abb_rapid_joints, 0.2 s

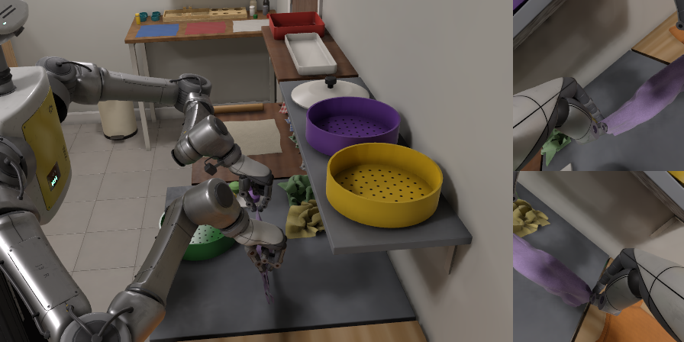R joints 42 58 -49 129 35 -83 68, 596 -220 156, 0 0 -100, 100 6 0, 0, tips 17 43 133, 18 58 134, 7 48 67, -12 47 60. L joints 66 35 -73 120 34 -91 89, 596 4 155, 0 0 -100, -100 9 0, 0, tips 17 -43 133, 18 -58 134, 7 -48 68, -11 -46 60. Torso joints 736. Base. Camera 524 -1027 919, 6 84 -54, 100 -9 -3
T_ROB_R: MoveAbsJ [41.5,58.0,-49.4,129.3,35.4,-83.1,67.7], vmax, fine, tool0;
T_ROB_R: g_MoveTo 0.0;
T_ROB_R: Set_thumb [17.4,43.0,133.2];
T_ROB_R: Set_index [18.0,58.0,134.3];
T_ROB_R: Set_middle [6.7,48.1,67.4];
T_ROB_R: Set_ring [-11.5,46.7,60.4];
T_ROB_L: MoveAbsJ [65.5,35.4,-73.1,119.9,34.4,-91.2,89.2], vmax, fine, tool0;
T_ROB_L: g_MoveTo 0.0;
T_ROB_L: Set_thumb [17.3,-42.7,133.1];
T_ROB_L: Set_index [18.1,-58.2,134.4];
T_ROB_L: Set_middle [7.3,-48.1,67.9];
T_ROB_L: Set_ring [-11.0,-46.2,60.1];
Set_torso [735.5];
Set_base [0.0,0.0,0.0];

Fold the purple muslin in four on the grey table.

T_ROB_R: MoveAbsJ [41.1,59.6,-48.5,132.5,36.6,-84.0,68.0], vmax, fine, tool0;
T_ROB_R: g_MoveTo 0.5;
T_ROB_R: Set_thumb [18.4,53.9,129.9];
T_ROB_R: Set_index [19.8,47.4,130.2];
T_ROB_R: Set_middle [6.6,48.3,68.4];
T_ROB_R: Set_ring [-11.5,46.8,60.4];
T_ROB_L: MoveAbsJ [66.0,35.8,-72.9,123.1,35.4,-93.7,90.8], vmax, fine, tool0;
T_ROB_L: Set_thumb [18.3,-54.7,129.2];
T_ROB_L: Set_index [19.8,-47.6,130.4];
T_ROB_L: Set_middle [7.3,-48.2,68.0];
T_ROB_L: Set_ring [-10.9,-45.4,60.7];
Set_torso [734.3];
Set_base [-0.2,0.0,0.0];
